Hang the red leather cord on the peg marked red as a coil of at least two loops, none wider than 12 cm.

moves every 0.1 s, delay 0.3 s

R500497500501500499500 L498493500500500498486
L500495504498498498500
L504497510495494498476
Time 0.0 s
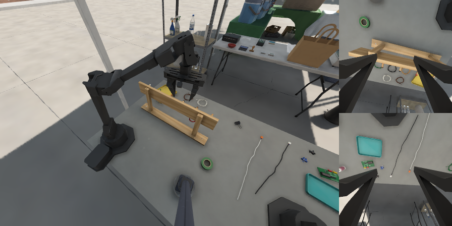C551 R655588285500600499410500543066 L513585340499600500410499543066

L510501520489487498500
L517506530483480499479
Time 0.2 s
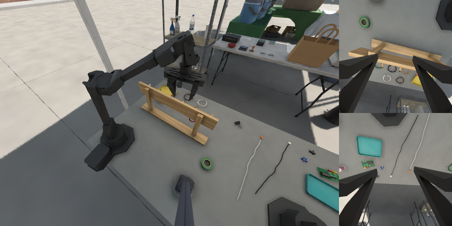C551 R655588285500600499410500543066 L513585340499600500410499543062

L520511536478475500500
L521515539475473502500
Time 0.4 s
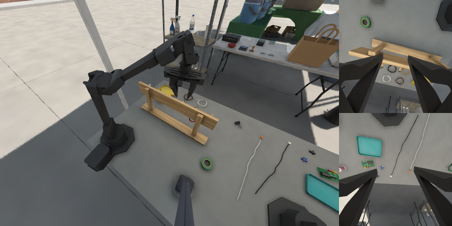C551 R655588285500600499409500543066 L514585342499600497409501540040

L521518538473472504500
L520521534472472505500
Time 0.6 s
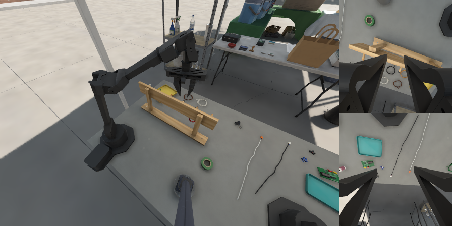C551 R655588285500600499409500542066 L516586346500599488405504530025

L518526529471472508500
L514530523471472511500
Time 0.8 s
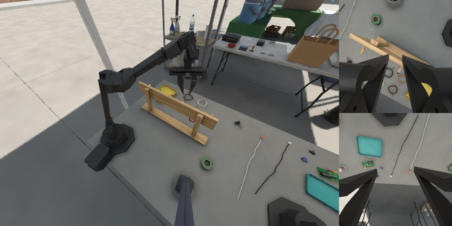C551 R655588285500600499409500542066 L520589352501597475401505514023

L511535518471473513500
L509540513470474515500
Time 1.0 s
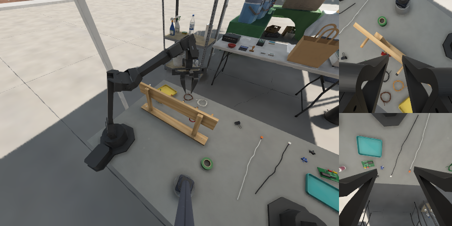C551 R655588285500600499409500542066 L523594357503592461400502498023

L507543509471476517500
L506543505471478518500
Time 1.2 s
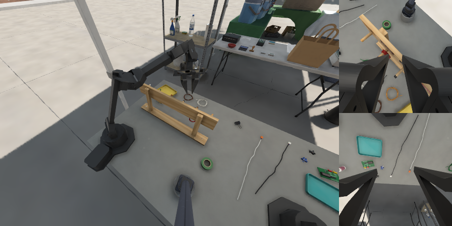C551 R655588285500600499409500542066 L525598360504585447402494483023

L504538502475482516500
L502530500480486513500
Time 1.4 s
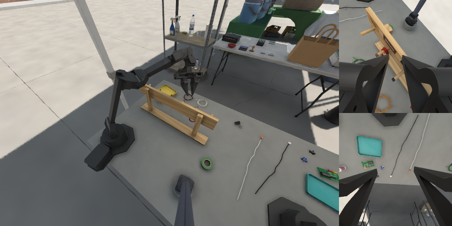C551 R655588285500600499409500542066 L526605362505576435406482472023

L500518500487491508500
L500508500
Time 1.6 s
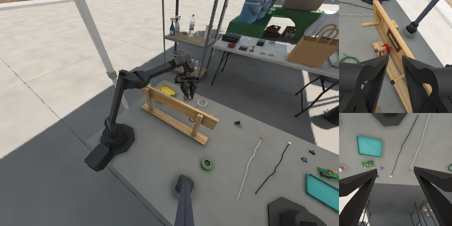C551 R655588285500600499409500542066 L527611363506569428410471466023

hold
hold
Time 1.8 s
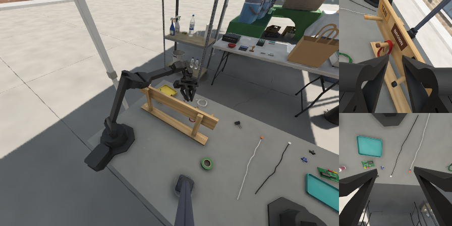C551 R655588285500600499409500542066 L527618363507558419418458462023

L501497499
L500493495501500498500
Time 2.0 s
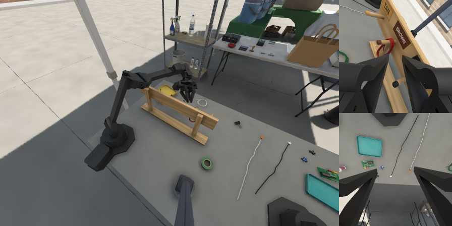C551 R655588285500600499409500542066 L527619363507556417419454462023

L500491489503501496500
L501493482505503496500
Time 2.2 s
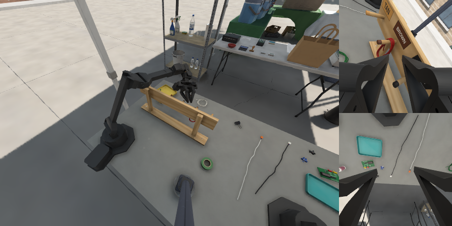C551 R655588285500600499409500542066 L527619363507555417419454462023

L501495477507504496500
L501496476507504496500
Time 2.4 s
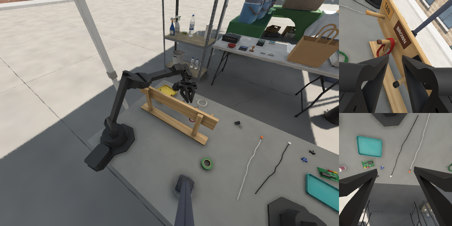C551 R655588285500600499409500542066 L527620363507555417420454462023

L503500477506503496500
L506505482504502497500
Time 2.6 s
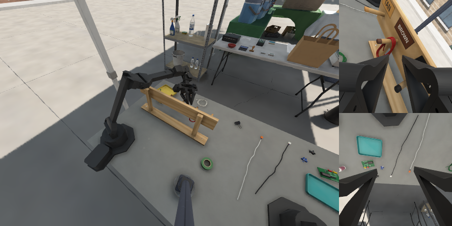C551 R655588285500600499409500542066 L528622361506556417419454463023

L509509487502501498500
L512507490
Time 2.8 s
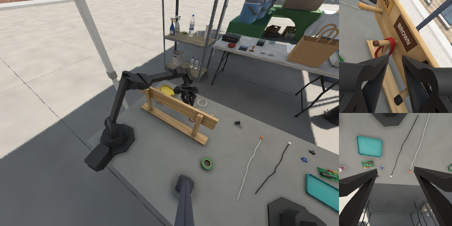C551 R655588285500600499409500542066 L528624357504558419419455464023

L513508492501500498500
L512507493
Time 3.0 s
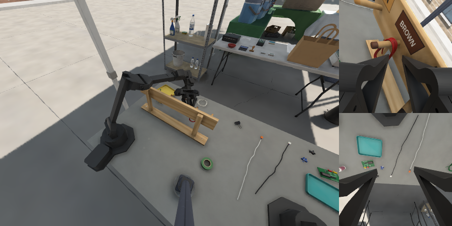C551 R655588285500600499409500542066 L529627355503560420418456464023

L511503494
L508499496
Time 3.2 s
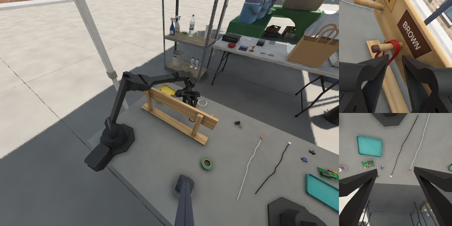C551 R655588285500600499409500542066 L530628353503560420418456464024

L506497497500500497495
hold
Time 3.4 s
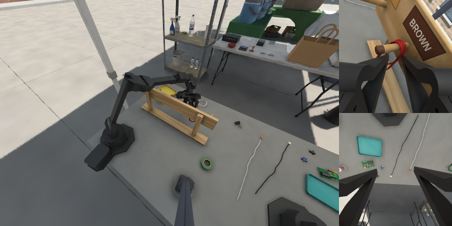C551 R655588285500600499409500542066 L532631352503560420418456464023

L504495499500500497495
L503495499500500498495
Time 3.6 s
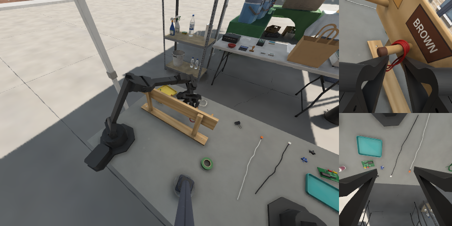C551 R655588285500600499409500542066 L532631352503560420418456463023

L503495499500500498495
L503494499500500498496
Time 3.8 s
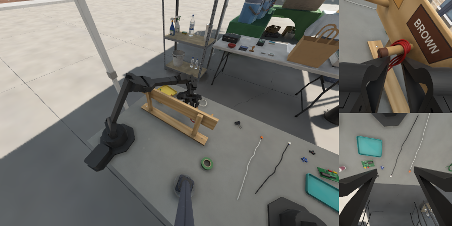C551 R655588285500600499409500542066 L533632352503560420418456464016

L503494499500500498497
L503494499500500498497
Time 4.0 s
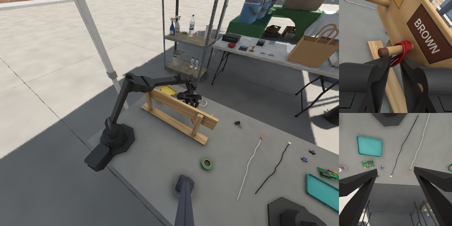C551 R655588285500600499409500542066 L533632352503560420418456464011

hold
L503493499500500498497
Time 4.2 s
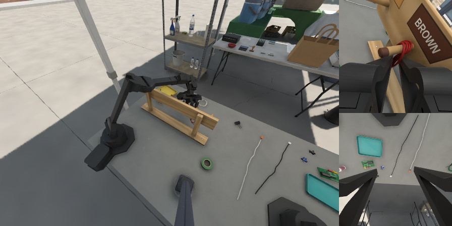C551 R655588285500600499409500542066 L533632352503560420418456464006

hold
hold
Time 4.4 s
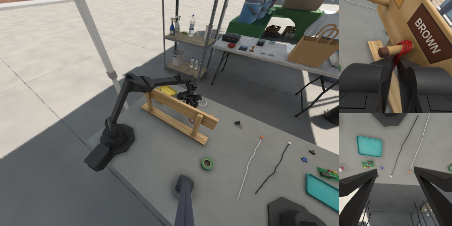C551 R655588285500600499409500542066 L533632352503560420418456464003

hold
hold
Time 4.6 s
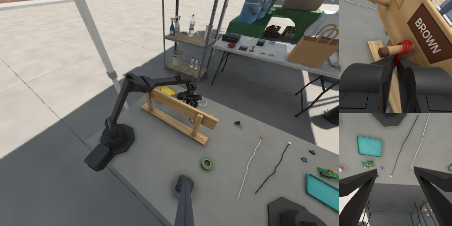C551 R655588285500600499409500542066 L533632352503560420418456464002

L503493499501500498505
hold
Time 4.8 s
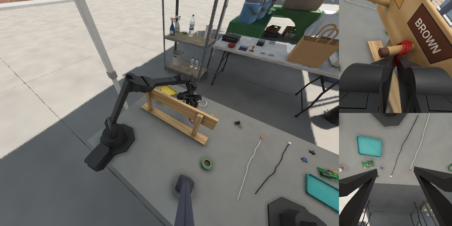C551 R655588285500600499409500542066 L533632352503560420418456464002

hold
L502492503
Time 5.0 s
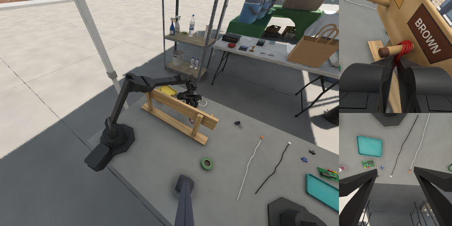C551 R655588285500600499409500542066 L533632352503560420418456464002

L502490507500499499500
L501487513
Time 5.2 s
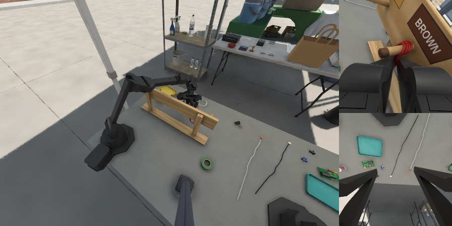C551 R655588285500600499409500542066 L533632351503560420418456464002

L502485519
L505481523
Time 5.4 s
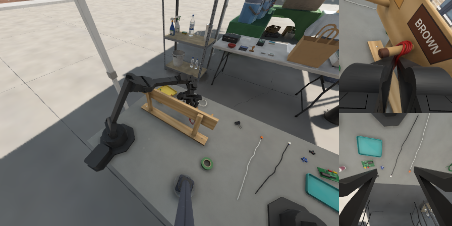C551 R655588285500600499409500542066 L533632352503560420418456464002

L510479526500499498500
L515478532499496496500
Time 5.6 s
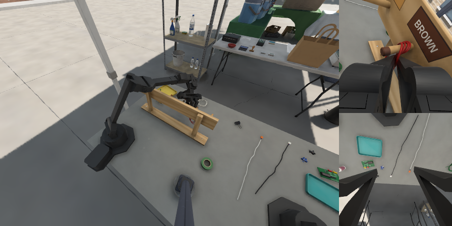C551 R655588285500600499409500542066 L533631353503560420418456463002

L515478537498494494500
L499477543502497492500
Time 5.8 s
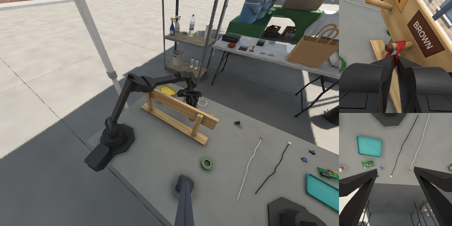C551 R655588285500600499409500542066 L533629357503560420418455463002

L478475546507503491500
L457476548511509491500
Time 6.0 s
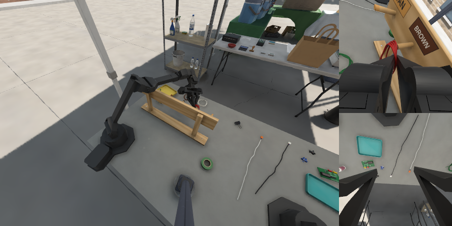C551 R655588285500600499409500542066 L536626361505559420419456462002

L444477548513512491500
L436473545514513491500
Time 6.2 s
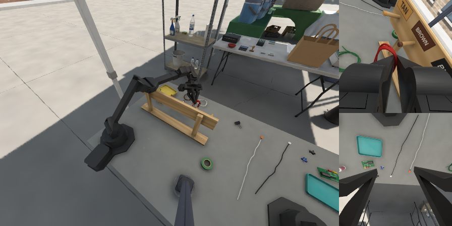C551 R655588285500600499409500542066 L536624368509559420418459460002

L434471540513512492500
L438473533511509494500
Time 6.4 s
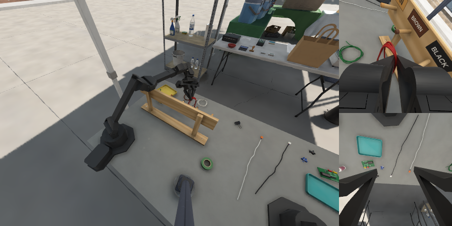C551 R655588285500600499409500542066 L530625375506562422415463463002

L446476526
L458479518
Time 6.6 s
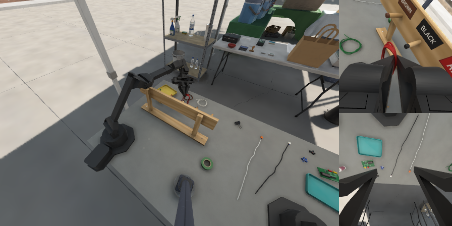C551 R655588285500600499409500542066 L520624382503567426411468468002

L470481512504500497500
L482482506
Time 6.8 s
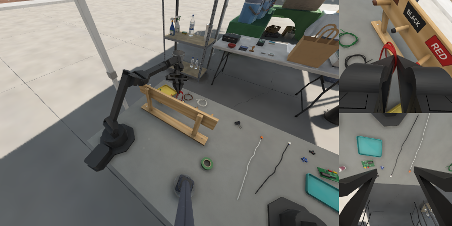C551 R655588285500600499409500542066 L511622387501570428409471471002

hold
hold
